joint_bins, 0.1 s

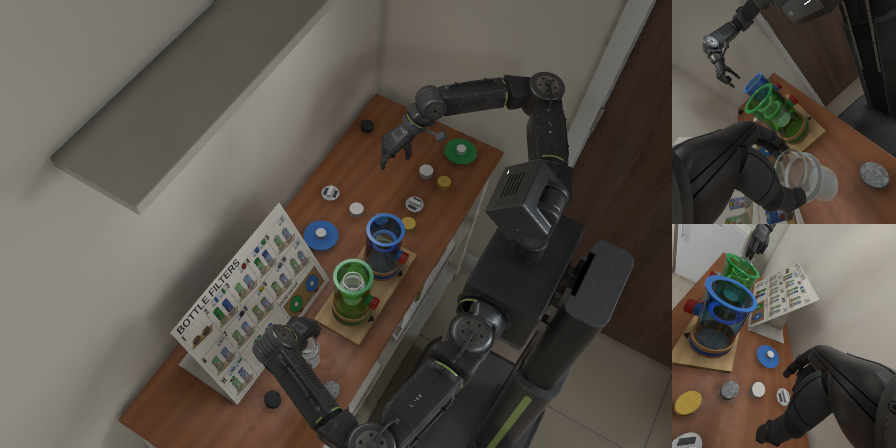R joints 99 70 -95 114 104 -56 -17, 472 -216 217, -1 0 -100, 53 85 0, 44, tips 13 -1 104, 13 75 105, 5 37 63, -8 34 55, -18 32 50. L joints 92 85 -94 107 125 -75 -73, 399 335 181, 1 0 -100, 0 100 0, 44, tips 13 -11 104, 20 -68 105, 5 -67 105, -9 -35 47, -18 -35 42. Torso joints 706. Base. Camera 21 826 1704, 28 -45 -85, -85 -53 0

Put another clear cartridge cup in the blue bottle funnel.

118 131 128 118 139 125 96 121 128 128 128 128 126 128 128 128 128 128 128 128 128 128 128 132 126 134 133 130 125 140 91 128 128 128 128 128 128 128 128 128 128 128 128 128 128 128 128 128 128 128
